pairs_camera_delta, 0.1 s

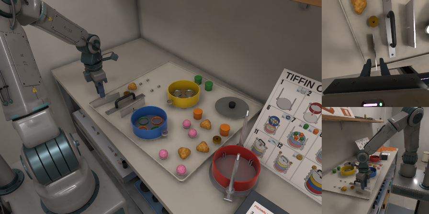R -253 -61 1024, 5 76 65, 53 53 -66, 24. Base. Camera 668, -5 -76 -64

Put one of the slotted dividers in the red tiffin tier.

position x=+1 y=+13 z=+10
